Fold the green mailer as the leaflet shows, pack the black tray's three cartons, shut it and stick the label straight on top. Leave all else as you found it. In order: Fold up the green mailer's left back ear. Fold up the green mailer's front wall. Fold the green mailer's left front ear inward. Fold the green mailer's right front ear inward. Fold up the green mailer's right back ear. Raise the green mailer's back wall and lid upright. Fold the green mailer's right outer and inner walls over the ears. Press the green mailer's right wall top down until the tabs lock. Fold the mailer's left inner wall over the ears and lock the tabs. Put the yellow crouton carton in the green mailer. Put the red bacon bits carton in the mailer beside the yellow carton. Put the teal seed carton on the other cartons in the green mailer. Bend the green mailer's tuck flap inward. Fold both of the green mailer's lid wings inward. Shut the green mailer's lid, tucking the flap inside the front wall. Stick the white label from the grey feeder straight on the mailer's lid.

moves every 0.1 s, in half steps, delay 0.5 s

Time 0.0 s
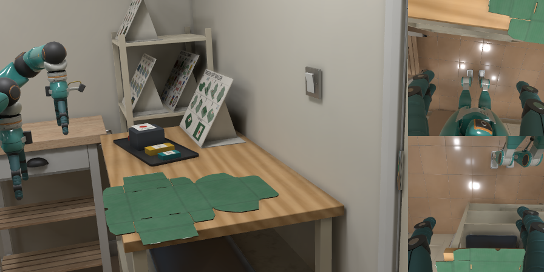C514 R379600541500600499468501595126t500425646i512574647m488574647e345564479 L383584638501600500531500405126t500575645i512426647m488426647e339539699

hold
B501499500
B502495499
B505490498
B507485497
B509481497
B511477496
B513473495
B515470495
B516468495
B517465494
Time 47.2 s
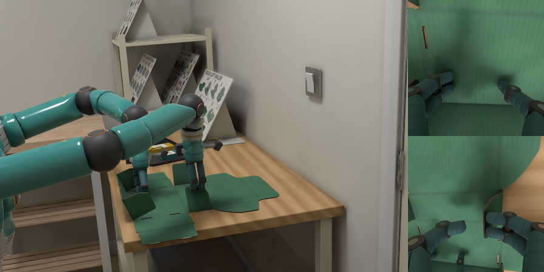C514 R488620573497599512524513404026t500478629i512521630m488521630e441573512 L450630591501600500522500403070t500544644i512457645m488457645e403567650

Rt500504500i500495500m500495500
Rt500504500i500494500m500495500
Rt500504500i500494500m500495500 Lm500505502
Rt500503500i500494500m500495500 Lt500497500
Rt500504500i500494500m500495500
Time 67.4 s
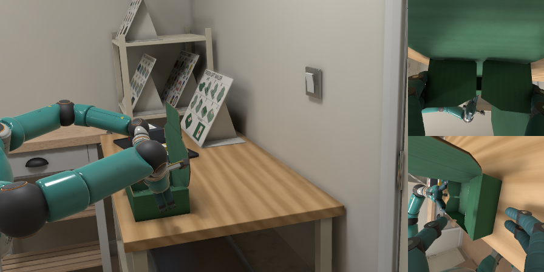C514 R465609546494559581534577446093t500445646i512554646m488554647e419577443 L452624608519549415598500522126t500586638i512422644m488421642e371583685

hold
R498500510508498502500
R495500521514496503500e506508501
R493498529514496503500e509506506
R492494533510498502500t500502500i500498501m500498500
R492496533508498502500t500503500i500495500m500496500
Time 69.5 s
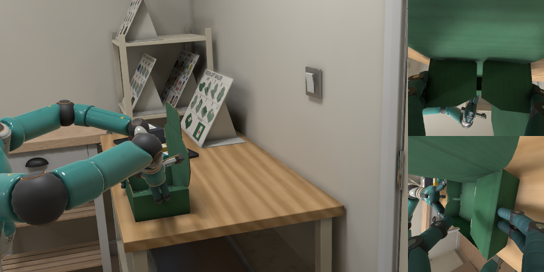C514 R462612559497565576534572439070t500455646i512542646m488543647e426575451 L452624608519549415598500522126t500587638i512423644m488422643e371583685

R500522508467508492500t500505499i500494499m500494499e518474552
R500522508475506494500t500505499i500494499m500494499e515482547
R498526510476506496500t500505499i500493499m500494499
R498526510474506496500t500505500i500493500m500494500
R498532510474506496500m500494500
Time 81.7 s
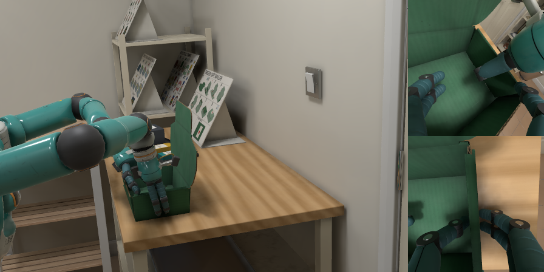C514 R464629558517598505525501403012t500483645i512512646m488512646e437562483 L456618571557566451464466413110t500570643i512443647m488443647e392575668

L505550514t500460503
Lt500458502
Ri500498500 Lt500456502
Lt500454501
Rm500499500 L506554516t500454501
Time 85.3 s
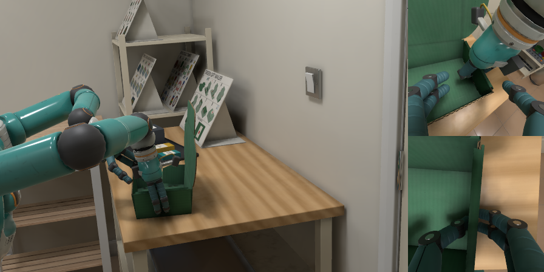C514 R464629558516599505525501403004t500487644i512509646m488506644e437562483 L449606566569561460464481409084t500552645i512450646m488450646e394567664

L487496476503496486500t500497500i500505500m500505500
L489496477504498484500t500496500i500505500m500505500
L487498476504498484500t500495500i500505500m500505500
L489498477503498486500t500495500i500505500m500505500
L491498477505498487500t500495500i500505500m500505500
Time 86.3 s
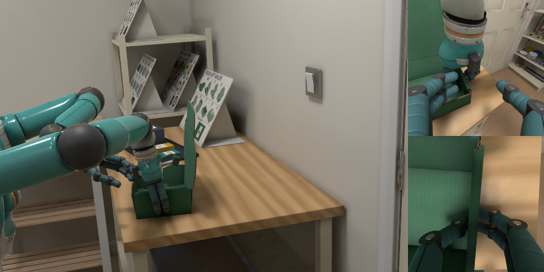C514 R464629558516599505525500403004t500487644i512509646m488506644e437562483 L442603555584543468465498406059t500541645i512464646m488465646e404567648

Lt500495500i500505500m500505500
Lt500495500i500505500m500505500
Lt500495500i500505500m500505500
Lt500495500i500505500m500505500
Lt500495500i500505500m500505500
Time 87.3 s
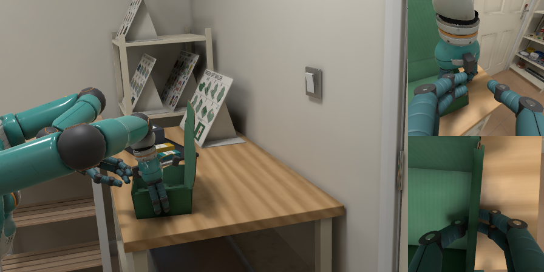C514 R464629558516599505525501403004t500487644i512509646m488506644e437562483 L442603553585541468466499406031t500527645i512478646m488478646e406568645

Lt500495500i500505500m500505500
Rt500517492m500487493 Lt500495500i500505500m500505500
Lt500495500i500505500m500505500
Lt500495500i500505500m500505500
Lt500495500i500505500m500505500
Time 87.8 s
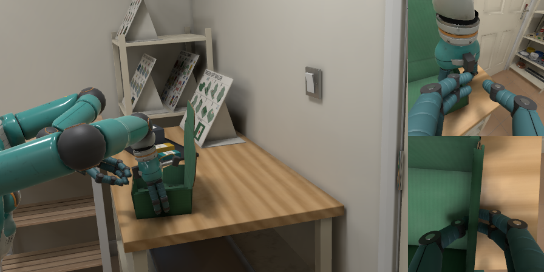C514 R464629558516599505525501403004t500487644i512509646m488506644e437562483 L442603553585541468466499406016t500519645i512485647m488486647e406568645

R500500500500500502500t500514494i500487494m500490495 L506502501t500495500
R500500500500500508500t500510496i500490496m500493497 L521512507500506498500t500495500m500502500
R502500500499500514500t500507498i500492497m500495498 L534520511500510498500t500498499i500503499m500502499
R504500501498500516500t500506498i500493497m500496498 L539516510498508500500t500495498i500505498m500505498e488512530
R502500500499500514500t500505498i500494498m500496498 L533510506m500504498
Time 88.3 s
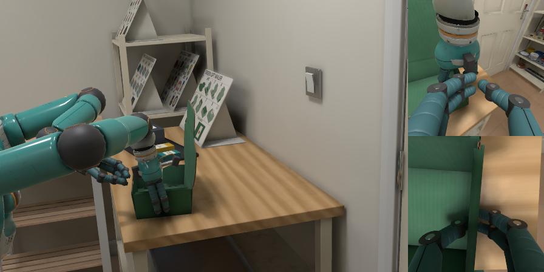C514 R464629558516599505525501403004t500487644i512509646m488506644e437562483 L442603553585541468466499406000t500511645i512493647m488493647e406568645

Rt500504498i500495498m500497498 L522508501500502500500i500503499
Rt500504499m500497499 L512512501t500498499i500502499m500502499
R500502500t500504499m500498499 L504514501
Rt500504499i500496499 L500514500
R500504500t500503499 L500512498t500498499
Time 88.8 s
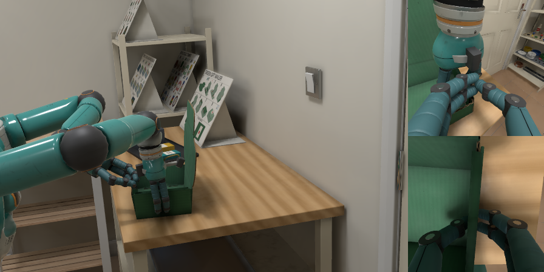C514 R464628558507600504525502403005t500486645i512509646m488507645e438563485 L449606555584540464461499408000t500506645i512497646m488497646e404570650

L500508500
R500506500 L500506500
Rm500499500
Ri500497499
hold
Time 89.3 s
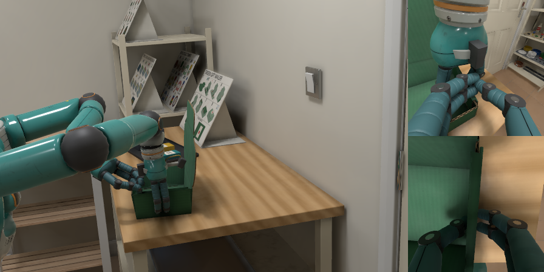C514 R464629558505600504525502403006t500485645i512509646m488507645e438564485 L451610555584541463460499408000t500506645i512497646m488497646e404573651

Rm500498499
hold
L500506500
L500512500
L500518500
L500522500m500501500
L500528500
L500530502
L500532502
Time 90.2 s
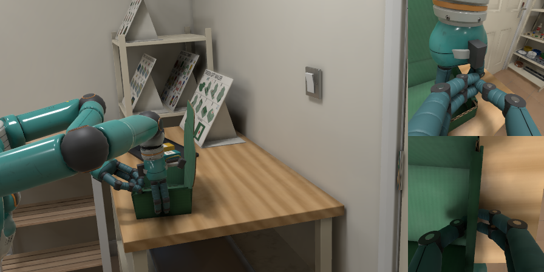C514 R464629558505600504525502403006t500485645i512509646m488507644e438564485 L451610555584540463460500408000t500506645i512497646m488497646e404574651

hold
hold
L500534502
hold
hold
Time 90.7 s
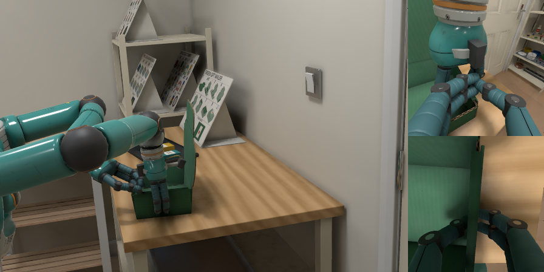C514 R464629558505600504525502403006t500485645i512509646m488507644e438564485 L451610555585538463460500408000t500507645i512497646m488498645e405575650

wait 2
L500526502
L499518504
L500516510
L500516516
L498520516
L497524512
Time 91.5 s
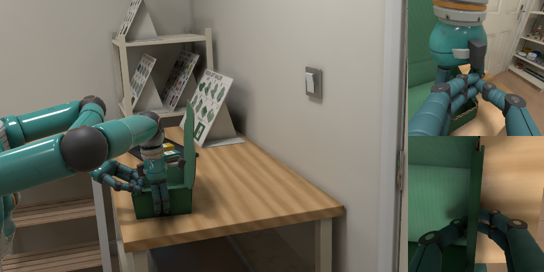C514 R464629558505600504525502403006t500485645i512509646m488507644e438564485 L451610555585538463460500408000t500507645i512497646m488498645e405575651

L498528510
L498532508
hold
Lt500498499m500497501
hold
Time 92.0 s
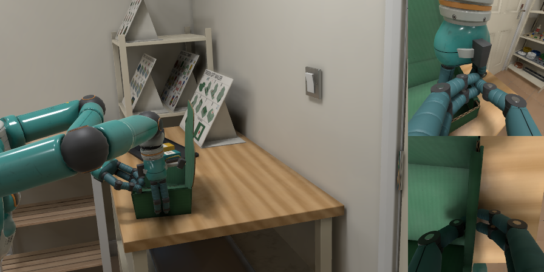C514 R464629558505600504525503403006t500484645i512509646m488506644e438564485 L451610556584538463460500409000t500507645i512497646m488500645e403575653

hold
L499522506
L497514505
L497508505
L498502508
L499500512
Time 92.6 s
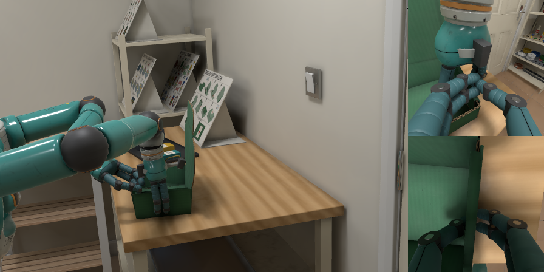C514 R464629558505600504525502403006t500484645i512509646m488506644e438564485 L451610556585537463460500408000t500508645i512497646m488501644e403576653

L501502513
hold
hold
hold
Ri500498499m500500501 L501508502
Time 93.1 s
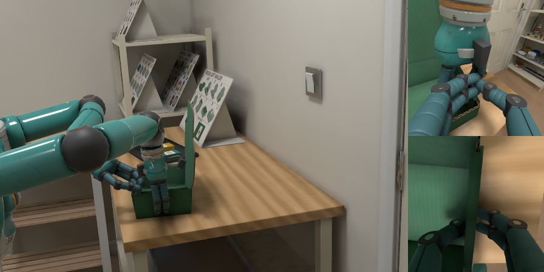C514 R464629558505600504525502403006t500484645i512509646m488506644e438564485 L451610557584540463460499408000t500508645i512498646m488500645e403575653

L501514502
L500518502
Ri500498500m500499499 L500524502
L500530502
L499534504
Rt500505498 L500538502
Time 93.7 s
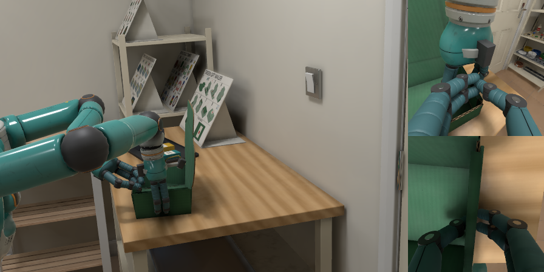C514 R464629558505600504525502403006t500484645i512509646m488506644e438564485 L451610558584540463460499408000t500507645i512498646m488499645e403575654

Ri500497499 L500540502
hold
L500542502
Rm500498500
Lm500497502
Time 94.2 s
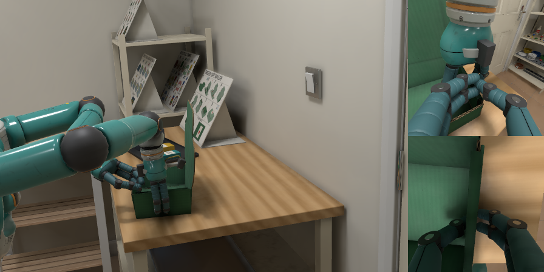C514 R464629558505600504525502403007t500484645i512509646m488507644e438564485 L451610558585537463460500408000t500507645i512497646m488500644e403576654

hold
hold
Rt500510496i500493497m500495497 L497526503
Rt500517493i500488495m500489495 L497508505t500499500i500501500m500496503
Rt500521490i500485493m500487493 L493486513t500515505i500484505m500481507
Ri500486494 L487462528500500506500t500544507i500459506m500459509
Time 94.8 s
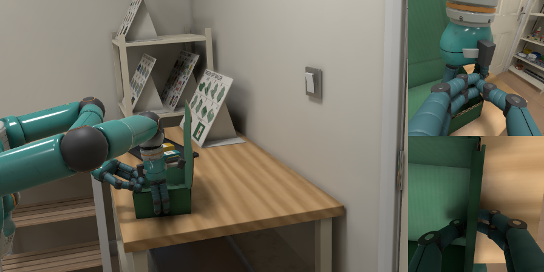C514 R464629558505600504525502403006t500484645i512509646m488506645e439564485 L451610558585537463460500408000t500507645i512497646m488500643e403577654

Re500500500 L484446556493500519500t500559502i500437502m500440504e444442560
Rt500515493i500489495m500490495 L484446582487498534500t500549496i500446496m500453499e411432585
Rt500505498i500496499m500497499 L484452605484498541500t500529493i500466493m500465493
R500498500t500499500i500501500m500501500 L486460620484500541500t500514495i500485495m500481494
R500462500t500498500i500502500m500502500 L492468624484500539500m500490496
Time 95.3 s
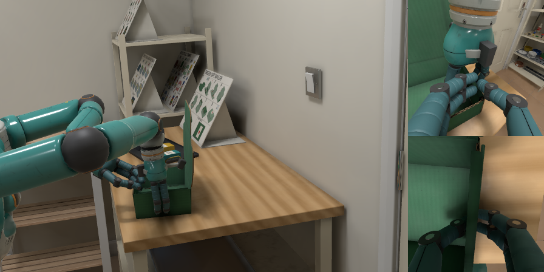C514 R464629558505600504525502403004t500486645i512508645m488505644e439564485 L450608560584541463460499408009t500516648i512489649m488489649e402575655

R500414500t500497500i500503500m500503500e487458501 L496480623484500541500
R498404500500502502500t500497500i500504500m500503500e486452505 L502494622483500545500t500500499e431518538
R498426500500508502500t500491500i500511500m500512501 L514504627481498551500t500499500
R497458503500524502500t500494500m500512501 L524516626481500553500
R492476508501546502500t500497500i500508500m500511501 L534518620479500552500
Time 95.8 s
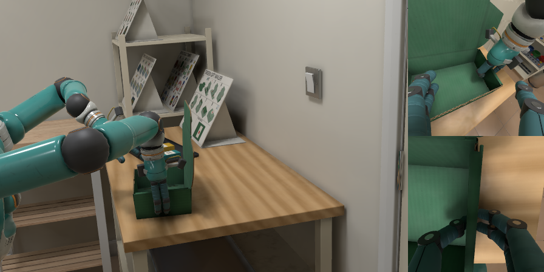C514 R464628558504600503525502403007t500484645i512510646m488507645e439565485 L446596586568560458465476409126t500575646i512427647m488428648e377562677

R482488514501560504500m500506501 L534524610480500549500
R474492520500566506500i500502501 L532532595484500541500
R472496522501568504500 L530546578487500534500
R470498521501568504500e492480515 L530566563491500527500
R468498521501568504500e492478516 L524562545496500517500e539524483
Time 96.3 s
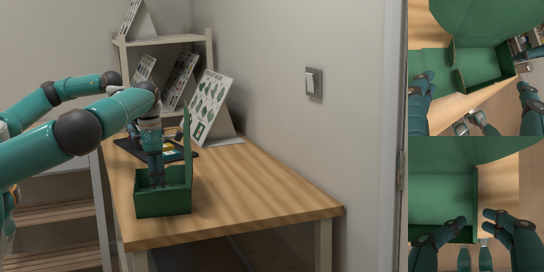C514 R464609558504600503512503401026t500476645i512520646m488518645e436555486 L449596620538576447483449416126t500575645i512426647m488426647e361565686

R468498519501568504500e493482513 L511534521
R469502517501568504500e494484515
R467506516501568504500
R469508515499568504500
R474510514499568504500
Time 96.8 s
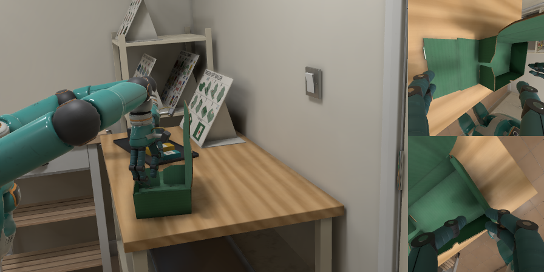C514 R456607564502600502452503413029t500476645i512523647m488522646e435551490 L457608642512576436502435424126t500575646i512426647m488426647e374573682

R481514510499562504500t500501500i500498499
R490522506500548502500t500508498i500493498m500495499
R495538503500532502500t500501500i500498500m500499500
R500564502t500508497i500493498m500493498e509518504
R502566500502504500500t500500501i500500501m500499501
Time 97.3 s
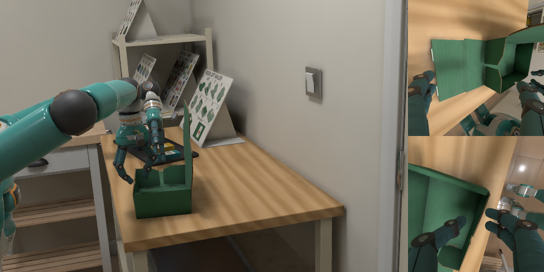C514 R449608568501600501412501453029t500476645i512523647m488522646e433547494 L457611643511576436503435424126t500575646i512426647m488426647e376574681

R500536500t500502501i500497501m500497501
Rt500501502i500498501m500498501
Rt500503500i500496500m500496500
R500500500t500504500i500495500m500495500
Rt500505500i500495500m500495500
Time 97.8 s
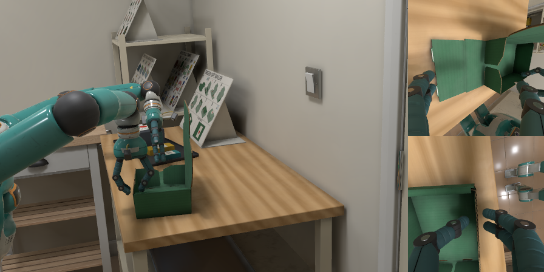C514 R446617569500600500401500490021t500481644i512518646m488519646e433548496 L457611644511576436503435424126t500575646i512426647m488426647e376574681

Ri500495500m500495500
Rt500504500i500495500m500495500
Rt500505500i500495500m500495500
Ri500495500m500495500
Rt500502500i500498500m500495500
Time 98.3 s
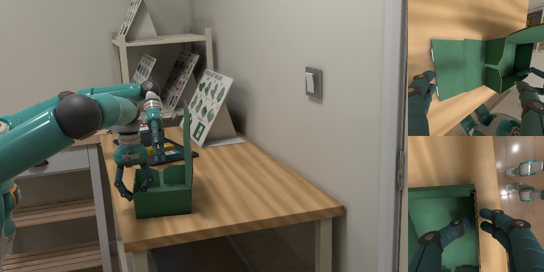C514 R446622569499600501400500490011t500485645i512513647m488514646e434550496 L457610644511576436503435424126t500575646i512426647m488426647e376574681

Rt500507496i500494497m500494497
Rt500515492i500488494m500488494
Rt500521488i500483491m500484491
Ri500484492
hold
Rt500520489
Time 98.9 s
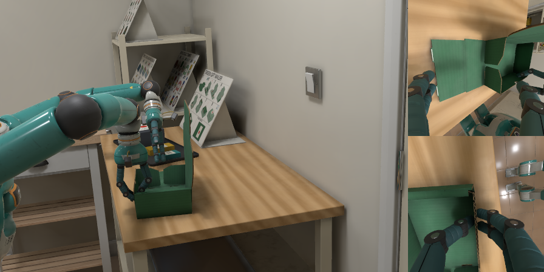C514 R446622569499600501400500490000t500490646i512508647m488508647e434550496 L457611644511576436503435424126t500575646i512426647m488426647e376575681

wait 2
L502512515487500501500t500492500i500507500m500507500
L503526528477500500500t500488500i500512500m500512500
R501496494510500500500 L502538525477502502500t500489500i500511500m500511500
R503490486522500501500 L500536515481502503500t500491499i500510499m500510499
R502488482526500502500 L501522502489500501500t500493500i500511500m500511500
R502490484522500501500 Lt500494500i500511500m500511500
R500494492514500501500 L500504494t500494500i500512500m500512500
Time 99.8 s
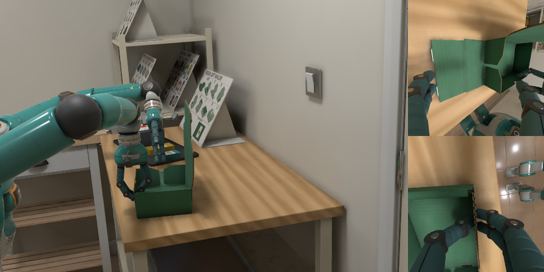C514 R446622569499600501400500490000t500492645i512506646m488506646e434550496 L458611645511574434503433426126t500573646i512428647m488428647e376576681

L501506488t500494500i500511500m500511500
L503506480t500493500i500511500m500511500
L503504472t500492500i500510500m500510500
L503502470502500500500t500491500i500505500m500505500
L502500474506500500500t500491500i500504500m500504500
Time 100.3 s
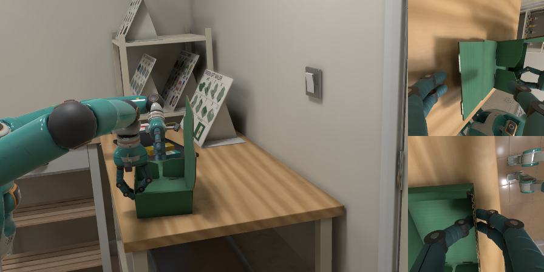C514 R446620567498599516401500490000t500492645i512506646m488506646e434551484 L458618648510564424504423436096t500558646i512445647m488445647e378582681

R499502504494500499500 L500494477514500495500t500491500
R500504510486500499500 L497484481519498490500t500500499i500504500m500504500
R499506512482500498500 L497464479523498489500t500493499i500509499m500509499
R497508512480500497500 L499446471527498490500t500486497i500516497m500516497e490448500
R498510510482500498500 L503436453532496489500t500485498i500514497
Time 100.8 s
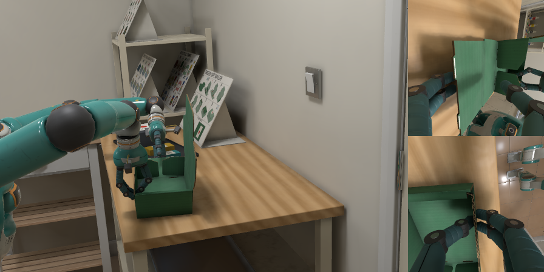C514 R446620566498598520401500490000t500492645i512506646m488506646e433552482 L459619642510564424504424436067t500547646i512462647m488462647e378583681

R500510510486500499500 L505436437536494488500t500502501i500494501m500493501
R500514506490500500500 L506448425537494491500i500488502m500486502
R501514502494500500500 L509454416537492491500i500486501m500485501
L511472408536492497500i500492500m500491500
L513486406535492500500m500496500e559450428
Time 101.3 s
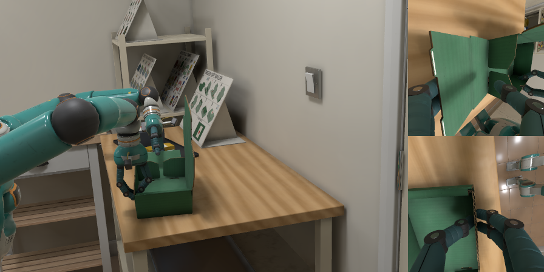C514 R446621568499600507401500490000t500492645i512506646m488506646e434550491 L458612636516577438500437422047t500535645i512470646m488472646e375575682

L512500412532492502500i500499500
L508512426528492503500i500502500m500502500
L509528438524494504500i500505500m500504500
L509544449520496503500i500506500m500506500
L504556458516496502500i500506500m500508500
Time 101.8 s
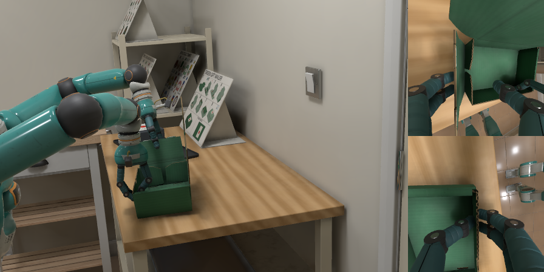C514 R446622570500600499401500490000t500492644i512507646m488506646e435549498 L460600618526590465500464407058t500536646i512461647m488461647e382561673

L501564471514496501500m500510500
L501566488510498502500i500501500m500511500
L500562502m500509500
L498550516m500506500
L497532522496500499500t500504500i500496500m500498500
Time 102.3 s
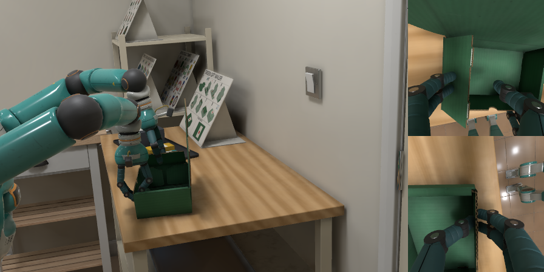C514 R446622570500600499400500490000t500492644i512507646m488506646e435550497 L463604597525597494508492401060t500536646i512462647m488456647e396554654

L497482520488502499500t500512500i500487500m500485501
L497436520478506499500t500518500i500476499m500474500e467486541
L497420538468508496500i500475498m500473499e450484560
L494426558464508497500i500487499m500477498e440504576
L488448580460510496500i500499500m500483497e434526584
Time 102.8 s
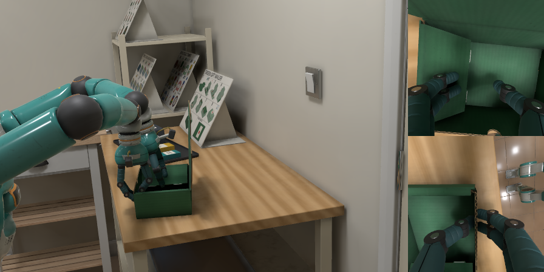C514 R446622570500600499400500490000t500492644i512507646m488506646e435550497 L463619595524597502510500400052t500536646i512465647m488470646e400559651

Ri500483491 L486470589456510495500i500504501e428534583
L487490585453510497500i500504501m500504501
L490502574453512497500m500509502
L492516558454512495500m500509502
L493524544456510495500i500501500m500506501
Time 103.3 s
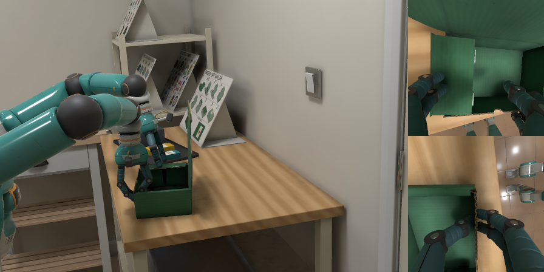C514 R446622570500600499401500490000t500492644i512506646m488506646e435550497 L462607601526595484505482402092t500554646i512443646m488447647e390558663

L496528526460510496500
L497526512464508495500
L499516504478504497500
L500506502
hold
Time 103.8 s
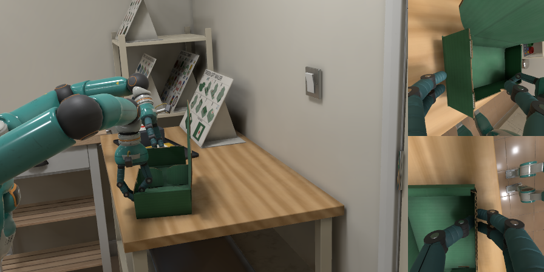C514 R446622570500600499401500490000t500492644i512506646m488506646e435550497 L459603623525577441493441420094t500555646i512445647m488443646e374570681

hold
hold
hold
L513500491492508500500
L524500479486514499500
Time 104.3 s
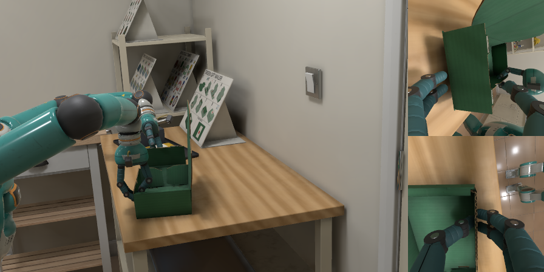C514 R446622570500600499401500490000t500492644i512506646m488506646e435550497 L458607626523559423487423438092t500555646i512446647m488446647e370579685

L518498469486512499500
L508494467490506500500t500498500i500502500
L502496468492502500500t500497500i500503500m500503500
L501500469492502500500t500496500i500504500m500505500
L503502472494502500500t500495500i500504500m500505500
L504504476t500496500i500505500m500504500
L503506486502498500500t500496500i500505500m500504500
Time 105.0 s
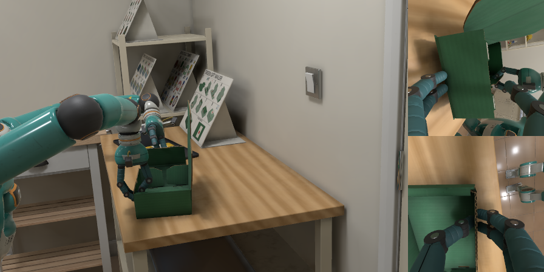C514 R446622570500600499401500490000t500492644i512507646m488506646e435550497 L461607622517553417482419445092t500555646i512446647m488446647e376582682

L503508495508498500500t500496500i500504500m500504500
L503508497515496500500t500496500i500504500m500504500e500476498
L503510497520494501500t500496500i500504500m500504500
L501510494524494502500t500496500i500504500m500504500
L502512492528494503500t500496500i500504500m500504500
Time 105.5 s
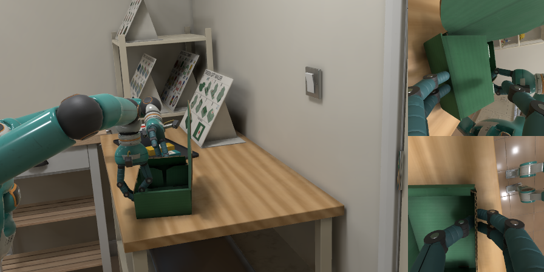C514 R446622570500600499401500490000t500492644i512506646m488506646e435550497 L461607615516548414482416449083t500550646i512450646m488450647e378584680

L502510492532492502500t500495500i500505500m500506500
L502510492536492503500t500495499i500506500m500506500
L504512493539490501500t500495499i500506500m500506500
L504514491541490502500t500495500i500506500m500505500
L504516493541490502500t500495500i500505500m500505500
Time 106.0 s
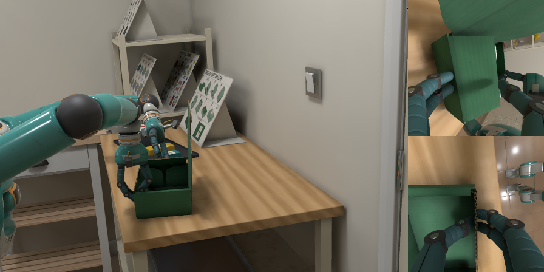C514 R446622570500600499401500490000t500492644i512506646m488506646e435550497 L462609613519559421484423439071t500545646i512456646m488456647e379579680

L502518492539492501500t500495500i500505500m500505500
L501520494532492502500t500495500i500505500m500505500
Rm500486494 L501522494526494502500t500495499i500505499m500505499
L503526495526494502500t500494499i500506499m500506499
L503528495526494502500t500494499i500506500e522482470
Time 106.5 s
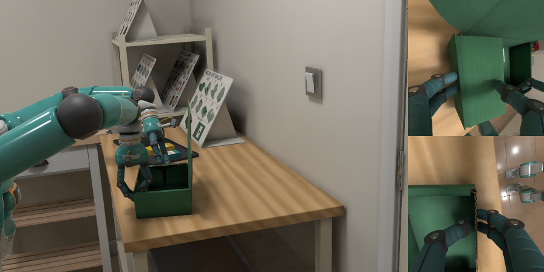C514 R446622570500600499401500490000t500492644i512506646m488506646e435550497 L463613612523581446491447416058t500538645i512463646m488463647e382569675

L503526495527494500500t500496500i500504500
L502526499525494500500t500496500i500504500m500504500
L501522502516496502500i500504500m500504500
L501518504510498502500t500497500i500504500m500504500
L500516506506498501500i500504500m500504500
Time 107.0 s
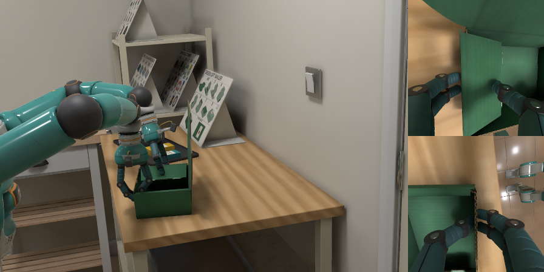C514 R446622570500600499401500490000t500492644i512506646m488506646e435550497 L463619611524594478499478403045t500532645i512469646m488470646e388564668

L500514508504498499500t500497500
L500512508506498500500t500497500i500503500m500503500
L500510510510498500500t500497500i500503500
L499508512512498503500t500497500i500503500m500503500
L501506513510498502500t500497500
